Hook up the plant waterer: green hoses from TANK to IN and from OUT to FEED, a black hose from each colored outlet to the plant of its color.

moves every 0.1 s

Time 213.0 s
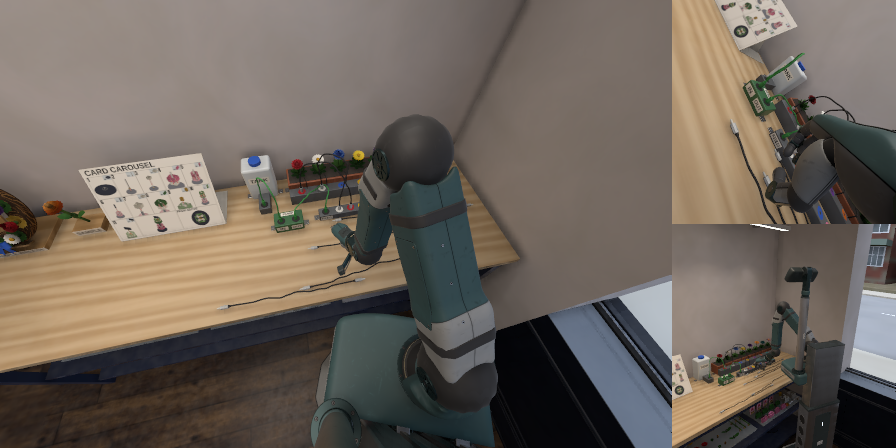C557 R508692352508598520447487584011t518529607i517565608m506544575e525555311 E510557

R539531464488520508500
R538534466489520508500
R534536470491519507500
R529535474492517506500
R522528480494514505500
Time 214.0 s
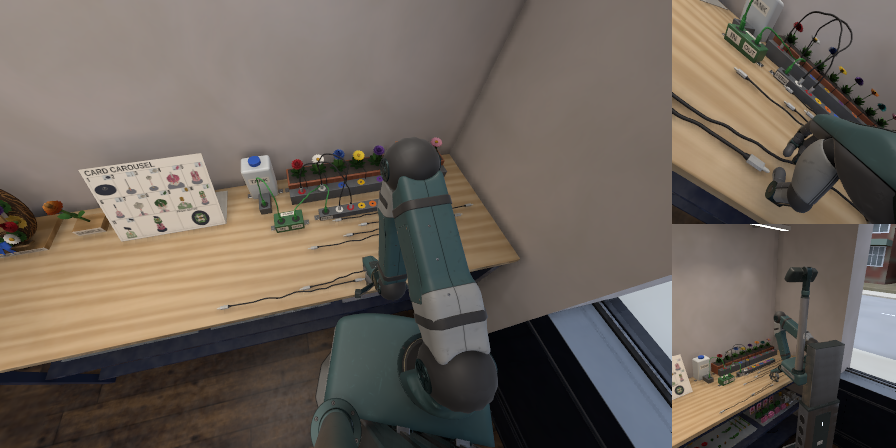C557 R528714331495600499487500599011t518529607i517565608m506544575e532577330 E510557

hold
R493505499500498500500
R487510498500496501500
R484513497500496501500
R484515497500496501500
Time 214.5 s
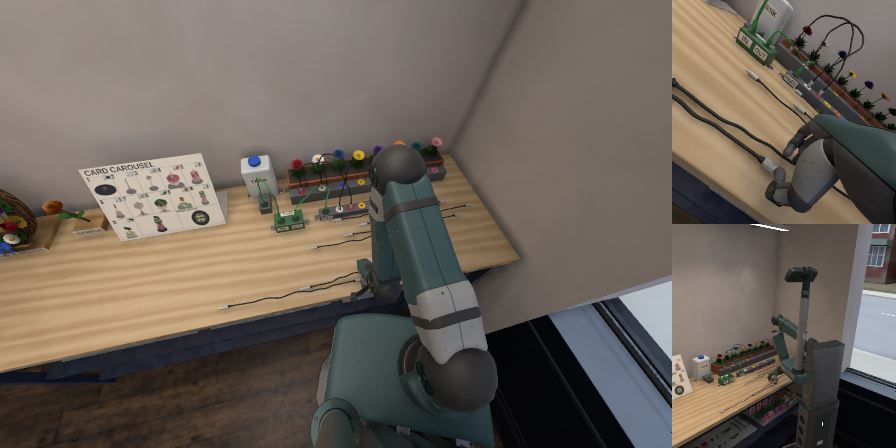C557 R523718331494600499482500598011t518529607i517565608m506544575e528582331 E510557

R489515498500497501500
R494512499500498500500t500505500i501495500
R497509499
R499506499i501495500
R500504499i500495500
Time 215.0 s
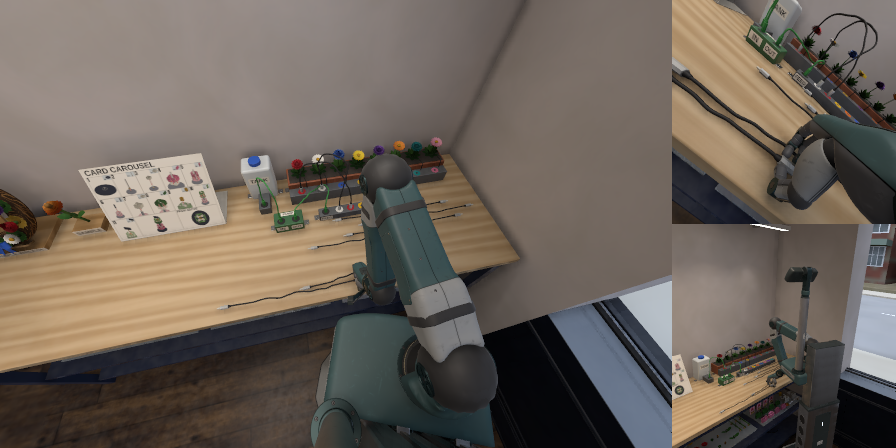C557 R520724330494600499479500598004t518533607i518561608m506544575e524588332 E510557

R500502500t500501500i500495500
R500502499t500496500i501495500
Rt500501499i500497499m500500499
Ri500497498m500500497
R500503498
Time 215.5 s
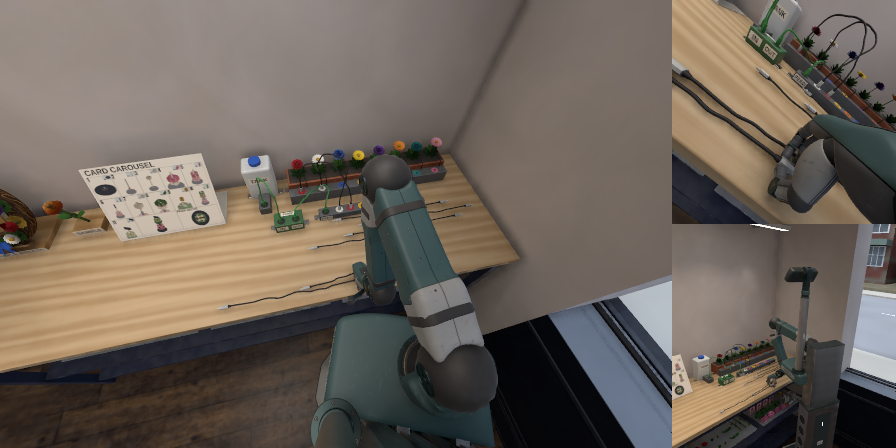C557 R520724330494600499479499598003t518533606i518559608m506544573e524589332 E510557

Rm500500497
R500502498500499499500m500500497
R500502499503492495500m500500497
R500502501507485491500
R499502502510482489500
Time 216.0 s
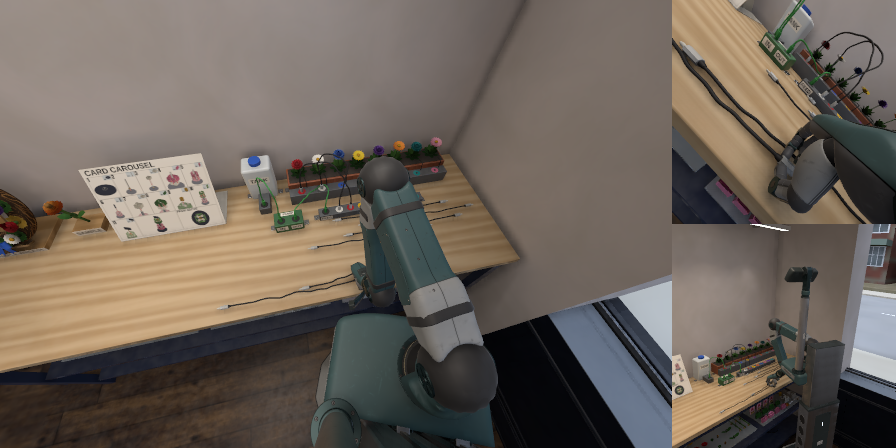C557 R520724331500600505468495595003t518533606i518558608m506544569e523590333 E510557

R498502502511481488500
R499502502511481487500
R499502502511482487500
R499502503511483487500
R499502503512483487500
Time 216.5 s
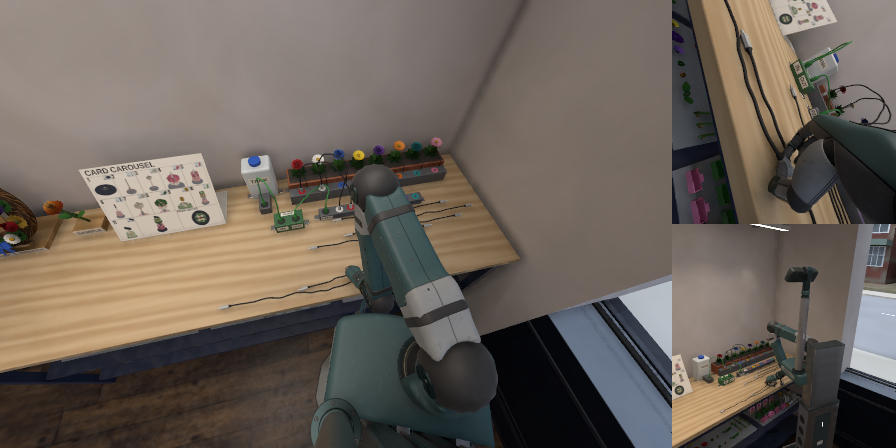C557 R520724333519593531434489574002t518534605i518559608m506544569e520595333 E510557

R499502503513483487500
R499503503513483486500
R499503503513484486500
R499503503513484486500
R499503503513485485500
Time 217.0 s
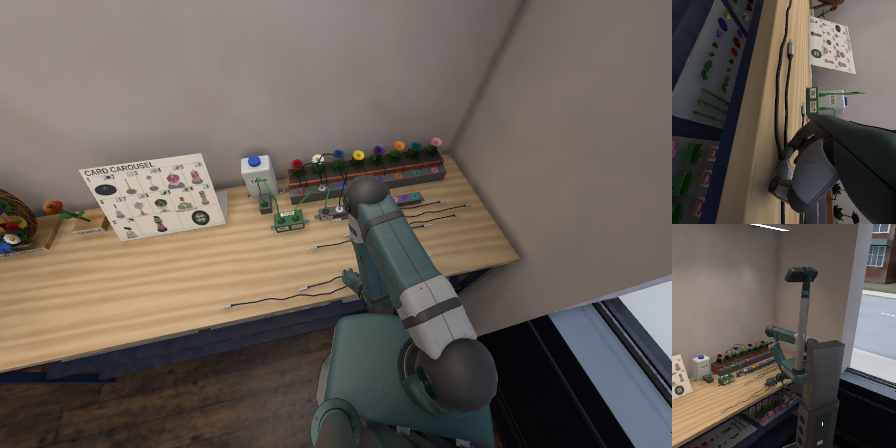C557 R520723335527578556414493551002t518534605i518559608m506544569e516603333 E510557

R499503503513486486500
R499503502508492491500
R500503501503497497500
hold
hold
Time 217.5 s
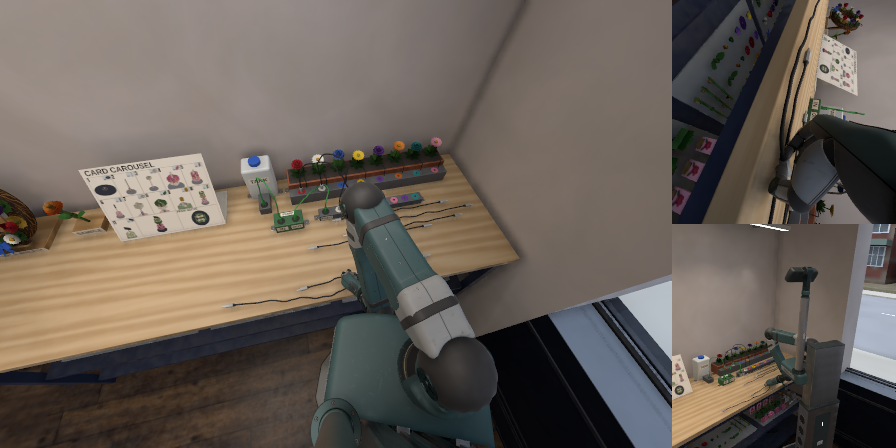C557 R519723336528567569408499539002t517533606i518558607m506544569e514608333 E510557

hold
R500502501
R500501501t501505498i501494498
R500496501t501510495i502490495m500500499
R501488502500501500500t502515492i503486492m500500497
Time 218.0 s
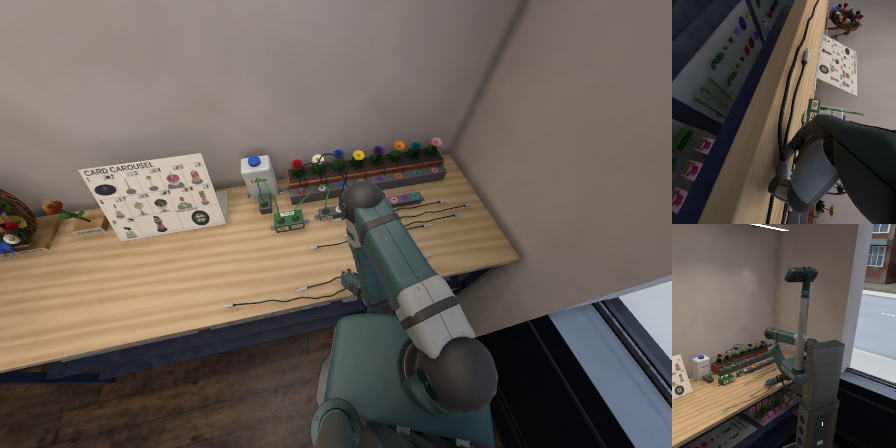C557 R519721336528567569408499539001t518534606i518557608m507544568e515607332 E510557

R502478506499503503500
R502470510498507506500i503486492m500500497
R503465517497511512500
R504465524496515516500m500501498
R505472527496517518500
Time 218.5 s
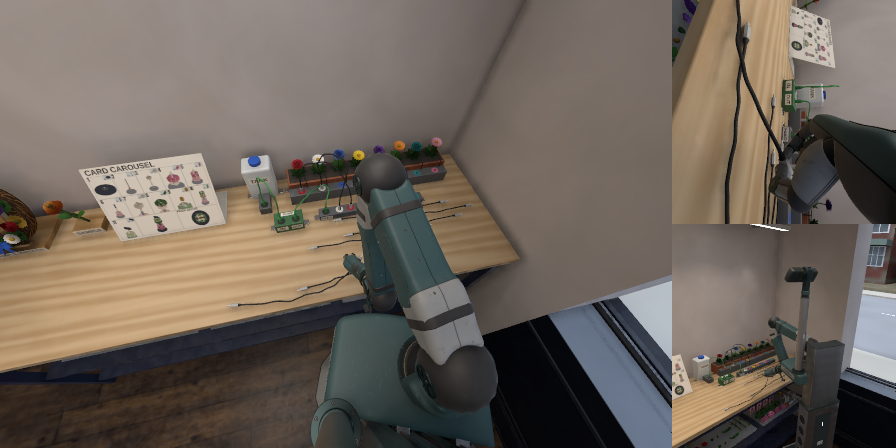C557 R520705344526576559419484556001t518534606i518557608m507544564e521586330 E510557

R505481527496517519500
R504488527496517519500
R504491527497516519500
R505493528498516520500
R505496528498516520500
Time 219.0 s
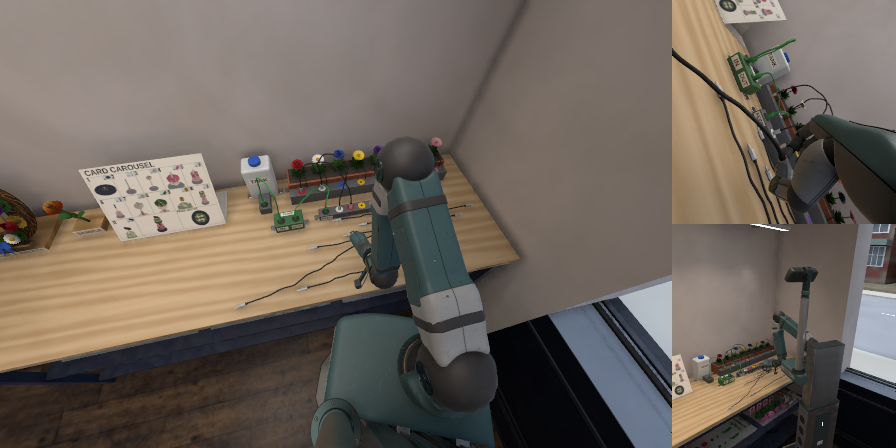C557 R522699359511587548451463579001t518534606i518557608m507545563e529576328 E510557

R504497528498515520500
R504497527498515521500
R505497527498515521500
R505497527498514521500
R504498528499514521500
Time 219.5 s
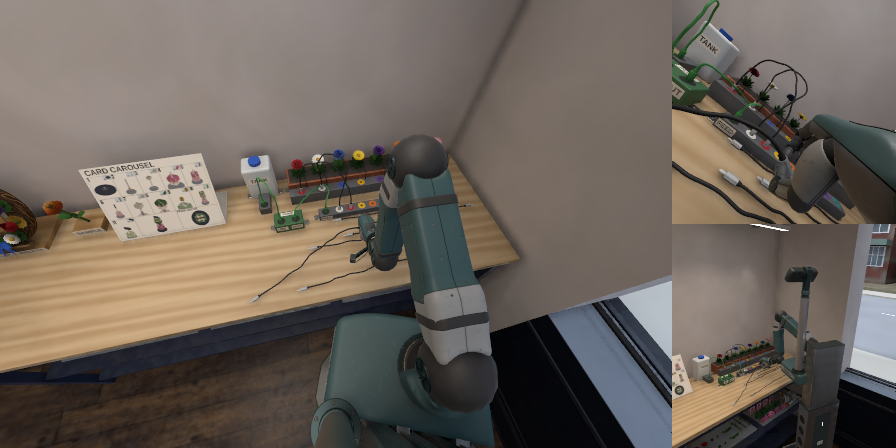C557 R523698374488589544492455589001t518534606i518557608m507545563e535575329 E510557

R504498528499513521500
R505497528499513522500
R505497528500513522500
R505498529500513522500
R505499529500512523500
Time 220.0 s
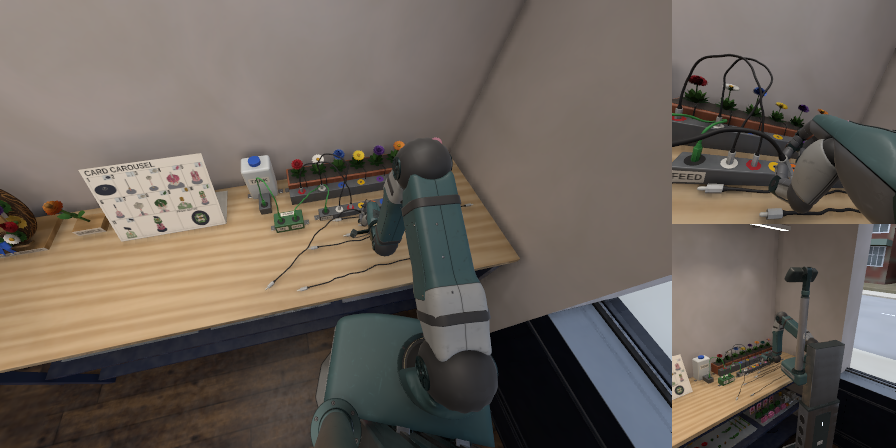C557 R524696391463579549532462587001t518534606i518557608m507545563e538579332 E510557

R504499529500512523500
R504502528500511523500
R505506529500511523500
R505510529500511523500
R505513527501510521500
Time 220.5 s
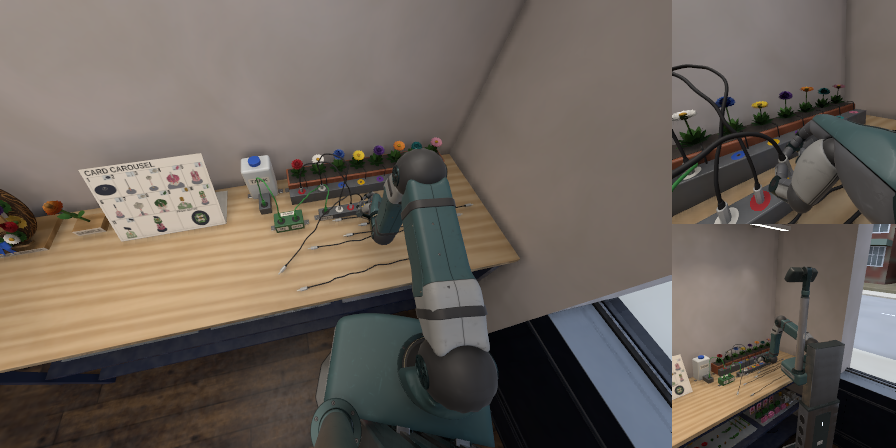C557 R525699407443558558562483577001t518534606i518557608m507545563e540588335 E510557

R505516523501508518500
R504515517500506514500
R503511511500504509500
R502506504500502504500
hold
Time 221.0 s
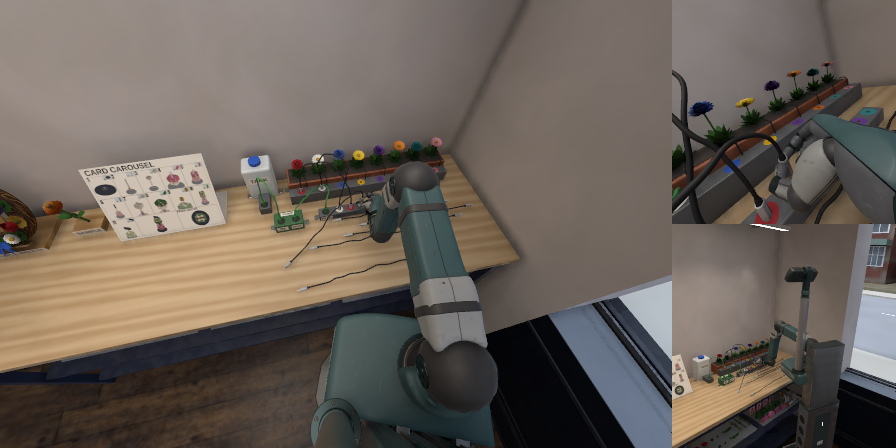C557 R526704414438547563570495571001t518534606i518557608m507545563e541598338 E510557

R501500500
hold
hold
hold
R500502500t502516491i503484490m500500499
R500505500501500500500t502517491
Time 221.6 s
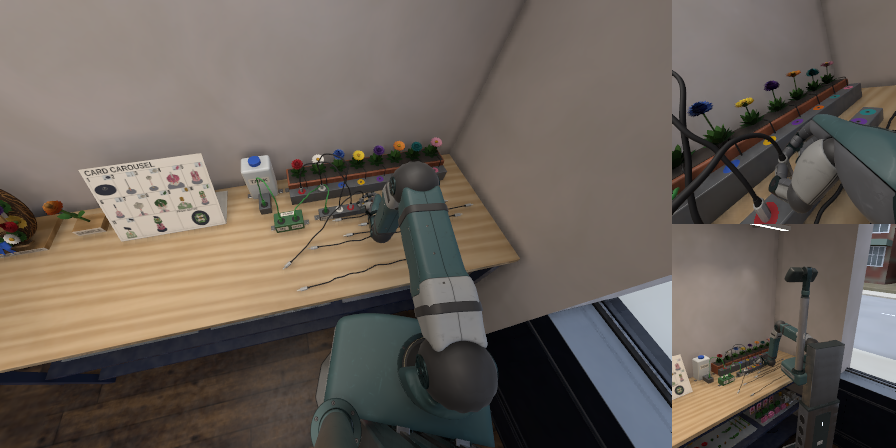C557 R526705414439547563570495571001t518535605i519557608m507545563e541599338 E510557

R500507500
R500508500
R501507500
R501506500
R500507500
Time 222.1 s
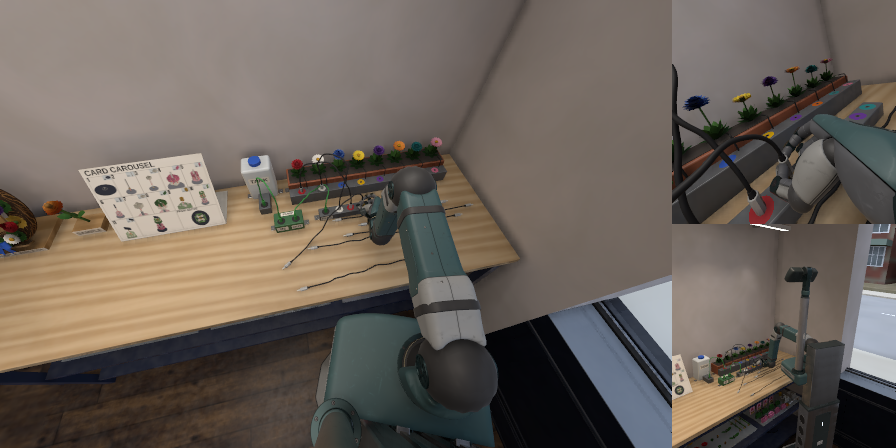C557 R526709414439546564570494571001t517535605i520557608m507545563e541603339 E510557

R500509499
hold
R500508499
hold
hold
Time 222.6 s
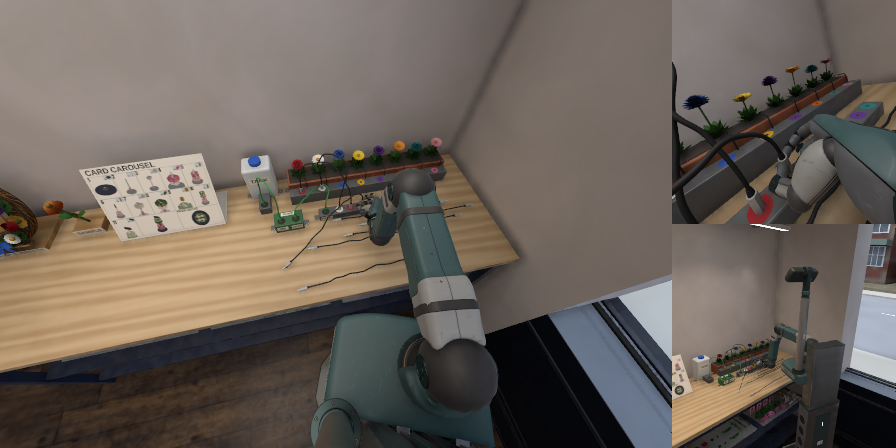C557 R527709415439546564570494571001t518535605i520557608m507545563e541604339 E510557

R500500499
R500493499
R499489500
R499488500
R500493500
